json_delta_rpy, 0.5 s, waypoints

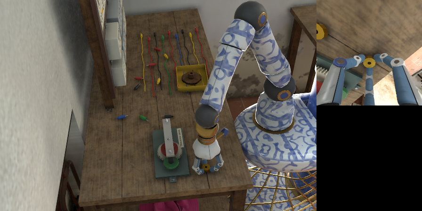R 381 168 16, 0 0 -100, 1 100 0, 25, tips 0 -20 146, 18 10 146, -18 11 146. Base. Camera 605 931 1037, -8 -74 -67, -98 18 -8

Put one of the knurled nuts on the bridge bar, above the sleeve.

{"arm": {"position": {"x": 12.1, "y": -3.5, "z": 55.1}, "rotation": {"roll": 0.2, "pitch": 0.1, "yaw": 9.3}, "grip": 0.07, "thumb": {"thumb_x": 0.0, "thumb_y": 9.0, "thumb_z": -3.9}, "index": {"index_x": -11.1, "index_y": -6.0, "index_z": -5.0}, "middle": {"middle_x": 10.0, "middle_y": -7.0, "middle_z": -5.0}}, "base": {"forward": -0.1, "left": 0.1, "turn_left": 0.0}}
